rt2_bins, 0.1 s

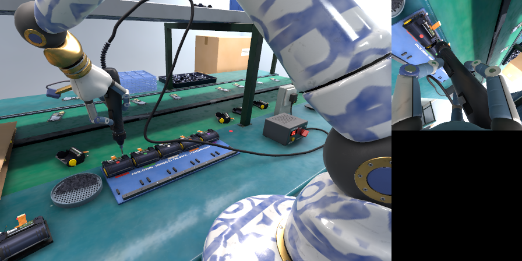R 602 111 187, 29 -49 -82, 48 -67 57, 40, tips 0 -36 146, 20 13 146, -20 13 146. Base. Camera 41 283 399, 69 -57 -44, -63 -78 3

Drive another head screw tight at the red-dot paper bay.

0 128 128 128 128 128 128 210 128 128 128 128 128 128 128 128 128 128 128 128
